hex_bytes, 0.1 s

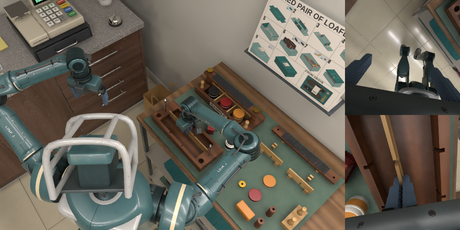R 66 1196 700, 0 100 1, -78 0 -63, 4. L -313 910 679, 0 100 0, 96 0 -28, 110. Base. Camera 1254, 0 83 55, 100 0 0

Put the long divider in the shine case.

800800800800800800D6A800800800800800800000800800800
